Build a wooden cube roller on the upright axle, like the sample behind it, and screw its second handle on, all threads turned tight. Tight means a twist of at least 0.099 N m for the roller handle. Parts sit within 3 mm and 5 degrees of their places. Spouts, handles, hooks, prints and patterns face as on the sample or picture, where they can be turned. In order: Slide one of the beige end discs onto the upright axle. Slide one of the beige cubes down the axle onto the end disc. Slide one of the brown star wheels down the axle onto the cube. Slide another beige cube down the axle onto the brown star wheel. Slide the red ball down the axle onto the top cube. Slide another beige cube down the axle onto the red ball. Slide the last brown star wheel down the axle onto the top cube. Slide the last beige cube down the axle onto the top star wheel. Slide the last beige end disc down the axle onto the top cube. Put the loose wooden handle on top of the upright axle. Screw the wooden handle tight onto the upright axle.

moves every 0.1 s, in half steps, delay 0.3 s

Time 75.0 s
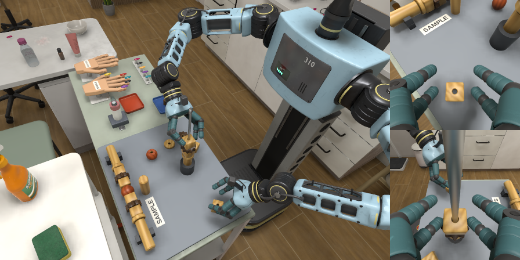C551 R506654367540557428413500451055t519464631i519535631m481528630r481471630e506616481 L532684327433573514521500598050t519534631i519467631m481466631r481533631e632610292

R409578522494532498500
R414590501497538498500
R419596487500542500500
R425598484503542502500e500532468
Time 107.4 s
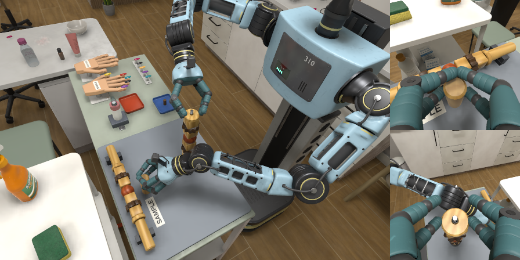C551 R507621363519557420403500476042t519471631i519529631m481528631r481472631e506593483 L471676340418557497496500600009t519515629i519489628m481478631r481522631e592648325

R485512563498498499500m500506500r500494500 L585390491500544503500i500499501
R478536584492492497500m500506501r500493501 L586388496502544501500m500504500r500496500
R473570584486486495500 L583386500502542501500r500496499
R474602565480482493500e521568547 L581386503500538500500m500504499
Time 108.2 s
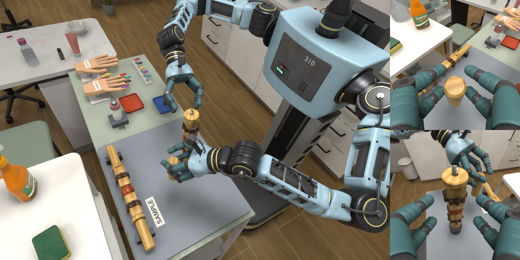C551 R502636380529548417405500467058t519463631i519537631m481537631r481463631e511605498 L498641338424556533540501592025t519521631i519480631m481478632r481522632e611632301

R491638499472484491500e515624454 L571384535501520498500m500506498r500494498
R494636498474486489500e526632445 L568384543501516498500
R497624498476490488500e533620442 L562386551501508498500m500506498
R500602497481494489500e532598444 L556390559500502497500
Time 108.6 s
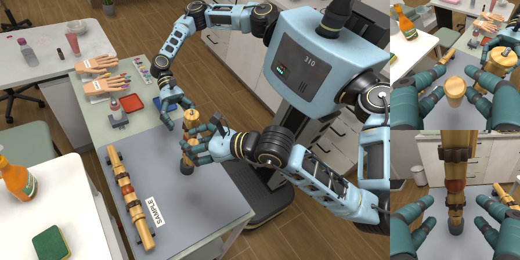C551 R499662381543530415411500455058t519463631i519537631m481538631r481463631e512623493 L511619343430556544554501584025t519521631i519480631m481478632r481522631e615624297

R502568497487498494500e524564458 L545402561500496497500m500507498r500493498
L534422556500492500500
R503512500 L523448540500492500500
hold
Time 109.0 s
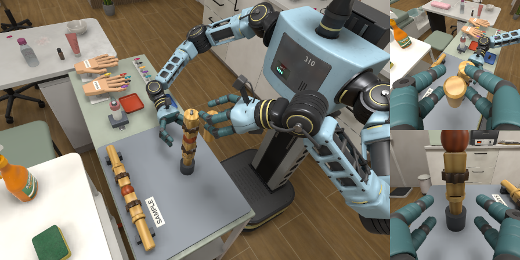C551 R499678380548518414412500452058t519463631i519537631m481538631r481463631e517640484 L520601352431557544554500584025t519521631i519480631m481478631r481522631e611617295

R502500501500500500500 L506490509m500508498r500492498
hold
hold
hold
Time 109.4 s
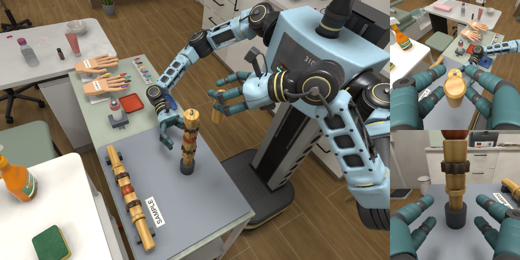C551 R499679380548517414412500452058t519463631i519537631m481538631r481463631e518642483 L522597356430557542551500586025t519521631i519480631m481478631r481522631e608613296

Lm500509498r500491498
R502498501
R499498502 Lm500509497
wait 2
Lm500509497r500490497
hold
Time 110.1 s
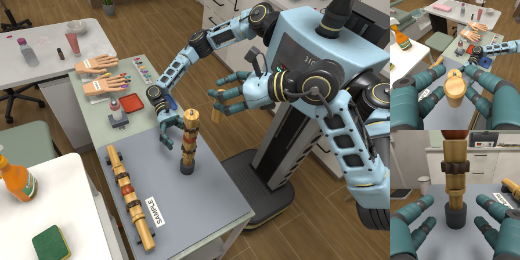C551 R498679380548517414412500452058t519463631i519537631m481538631r481463631e518642483 L522597356430557542552500586025t519521631i519480631m481479631r481522632e608613296

Lm500510497
Lr500489497
L493498507
L476498517
L457498526r500489496
L444498534
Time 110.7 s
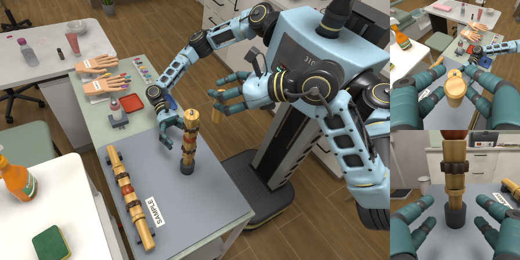C551 R498679380548517414412500452058t519463631i519537631m481538631r481463631e518642483 L521597356430557542552500586025t519521631i519480631m481479631r481522632e608613296

L439498538500500500500r500488496
L438498540m500511497
L450502533500500500500
L467510523
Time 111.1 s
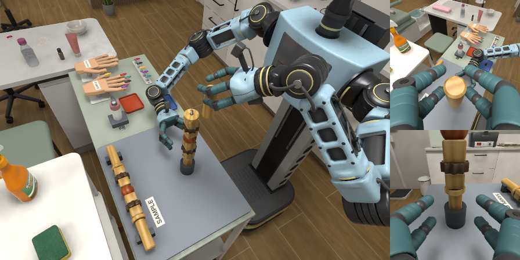C551 R498679380548517414412500452058t519463631i519537631m481538631r481463631e518642483 L512597362430557543552500586025t519521631i519480631m481479631r481521631e598612299

L485514511r500488496
L495514504
L502510501m500512497r500487496
L503510500
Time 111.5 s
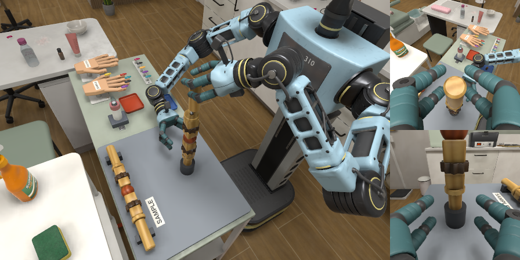C551 R498679381548517414412500452058t519463631i519537631m481538631r481463631e518642483 L506598366430558543552500585025t519521631i519480631m481479631r481521631e592612303

L503510500
L503510500
hold
Lm500513497r500487496
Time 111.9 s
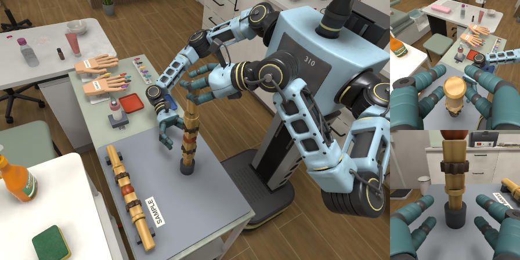C551 R498679380548517414412500452058t519463631i519537631m481538631r481463631e518642483 L506600366430557543552500586025t519521631i519480631m481479631r481521631e592613303

Lm500513496
L503500502
Lm500513496r500486496
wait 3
L503500500m500514496
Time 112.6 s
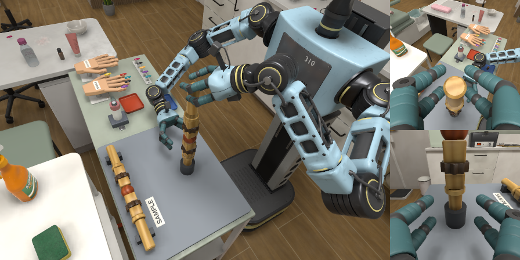C551 R498679380548517414412500452058t519463631i519537631m481538631r481463631e518642483 L506601366430557543552500586025t519521631i519480631m481479632r481521631e593613303

Lm500514495
Lr500485496
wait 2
R512498486 L503500500t500507500i500492500m500506496r500493496
R523498467e507518483 L504500498t500511500i500488500m500501497r500499497
R536498442 L503500500496494495500m500499498r500501498
R543498428 L503500500494486491500m500498499r500502499
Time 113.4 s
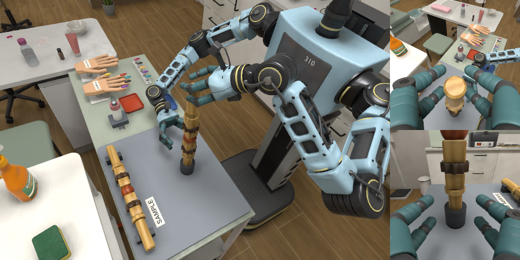C551 R498679380548517414412500452058t519463631i519537631m481538631r481463631e518642483 L506601366430557543552500586025t519521631i519480631m481479631r481521632e593613303

R541496431 L502498504490478483500m500496500r500504500
R533498445t500505500i500495500m500495500r500505500 L500500503489472478500m500495500r500505500e471452514
R520498468 L499498504488466475500m500494501r500507501
R510498485t500505500i500495500m500495500r500505500 L498498503489464473500m500494501r500506501
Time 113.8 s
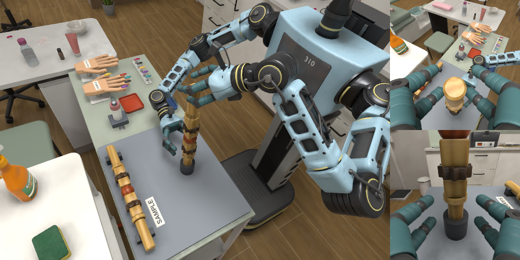C551 R504679371548517414413500451058t519463631i519537631m481538631r481463631e519645478 L506601365430561538548500588046t519531631i519469631m481476629r481523630e591611303

Rt500505500i500495500m500495500r500505500 L499500504491464471500m500496501r500505501
Rt500505500i500495500m500495500r500505500 L499500502492464470500m500497501
Rt500505500i500495500m500495500r500505500 L499500502493464471500
Rt500505500i500495500m500495500r500505500 L500500500495464469500
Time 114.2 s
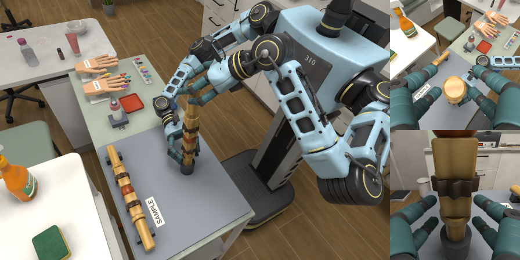C551 R507678365548517414413500452047t519469631i519532631m481532631r481468631e519646475 L505602365436574519528500596047t519532631i519468631m481470630r481530631e584602307

Rt500505500i500495500m500495500r500505500 L500500500496464471500
Rt500505500i500494500m500495500r500505500 L500500500497464469500e471456541
Rt500505500i500494500m500495500r500505500 L500502500499464470500e482448536
Rt500500499i500499500m500495500r500505500 L501502498502464470500e484446537
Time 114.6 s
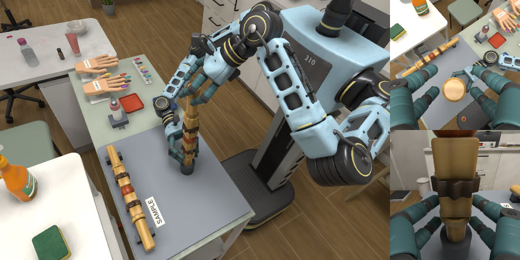C551 R507678365548517414412500452037t519474631i519527631m481528631r481473631e519646475 L505602365446584505510500600047t519532631i519468631m481468631r481531631e577595314

Rt500499500m500495500r500505500 L501500498503464471500e486450537
Ri500500499m500500499r500506500 L502500497505464472500e490452535
Rt500508499i500487497m500490497r500510497 L502500497507462473500e493454534
Rt500521493i500469487m500471487r500529487 L504500498508462474500e492460536
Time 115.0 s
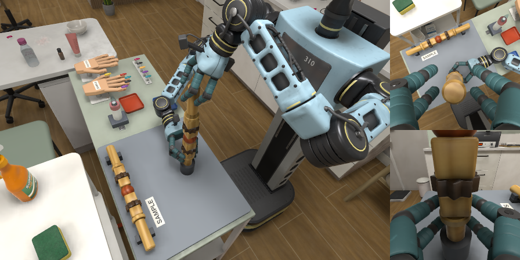C551 R507678365548517414412500452033t519476631i519526632m481523631r481478631e519646475 L505603365462593495488500599047t519532631i519468631m481468631r481531631e574586321

Rt500531485i500455474m500456474r500542473 L504500498509462472500e491466538
Rt500532482i500453469m500454469r500544468 L504500498511464474500e492472536
Rt500531484r500544469 L506498499513464475500e493472534
L507498500513464478500t500494500i500506500m500506500r500494500
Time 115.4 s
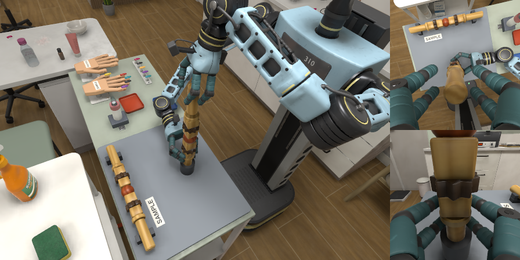C551 R507678365548517414412500452029t519478631i519524631m481522631r481481631e519646475 L505603364480598493467500594047t519532631i519468631m481468631r481531631e573579327

L509494501510468482500t500497500i500505500m500505500r500496500e494484525
L508496503508474489500t500486497i500522495m500521495r500479495e497486518
L508494503t500495500i500505500m500505500r500495500
Lt500496501i500504501m500504501r500497501
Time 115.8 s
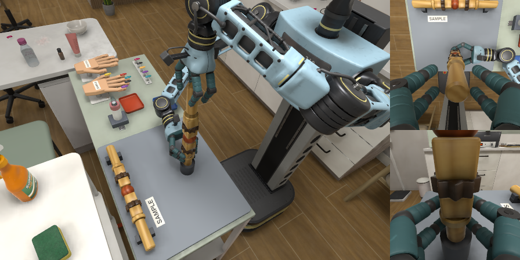C551 R507678365548517414412500452028t519479630i519524631m481521631r481481631e519646475 L506603364497600498445500584041t519528631i519471631m481471631r481528631e572575332

L504498501500498500500t500498500i500504500m500504500r500497500
Lt500484494i500524490m500524490r500477491
Lt500495499i500507498m500507498r500493499
Lt500503502i500493502m500494502r500505502
